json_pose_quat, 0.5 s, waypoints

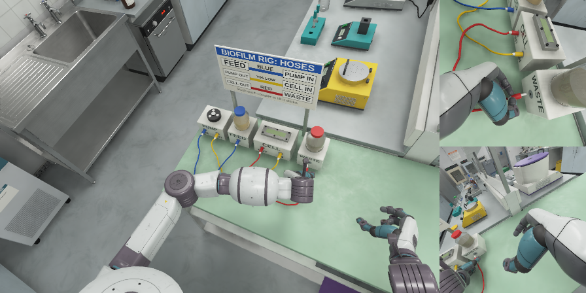R 567 -553 251, 53 53 -67, 60 -78 -14, 45, tips 21 13 152, 21 103 153, 9 54 92. L 785 -348 37, 54 -53 -65, -18 -83 52, 0, tips 26 -42 133, 27 -70 136, 9 -56 78. Base. Camera 235 -300 1153, 48 28 -83, 24 -95 -18
{"right": {"position": [0.567, -0.553, 0.251], "rotation": [0.192, -0.873, -0.267, -0.360], "gripper": 0.045, "thumb": [0.021, 0.013, 0.152], "index": [0.021, 0.103, 0.153], "middle": [0.009, 0.054, 0.092]}, "left": {"position": [0.785, -0.348, 0.037], "rotation": [0.290, 0.909, -0.004, 0.299], "gripper": 0.000, "thumb": [0.026, -0.042, 0.133], "index": [0.027, -0.070, 0.136], "middle": [0.009, -0.056, 0.078]}, "base": [0.000, 0.000, 0.000]}

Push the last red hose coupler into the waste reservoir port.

{"right": {"gripper": 0.046, "thumb": [0.021, 0.012, 0.152], "middle": [0.009, 0.054, 0.093]}, "left": {"position": [0.795, -0.353, 0.033], "rotation": [0.291, 0.909, -0.005, 0.297], "thumb": [0.027, -0.049, 0.130], "index": [0.028, -0.063, 0.133], "middle": [0.009, -0.055, 0.078]}}
